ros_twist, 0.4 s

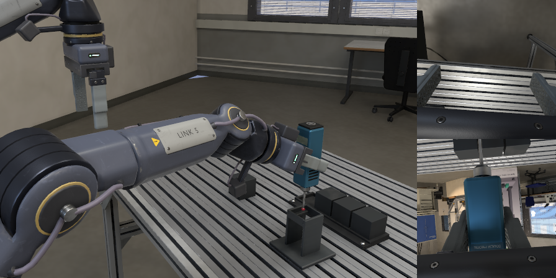R 790 -77 190, 91 0 -43, 0 100 0, 36. L 432 110 291, 0 0 -100, 0 100 0, 110. Camera 251 -601 494, 48 81 -34, 86 -51 0

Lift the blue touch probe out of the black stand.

right_twist: {linear: {x: 0.004, y: 0.118, z: 0.008}, angular: {x: 0.00, y: 0.00, z: 0.00}}
right_gripper: {position: 0.026}
left_twist: {linear: {x: 0.000, y: 0.000, z: 0.000}, angular: {x: 0.00, y: 0.00, z: 0.00}}
left_gripper: {position: 0.110}
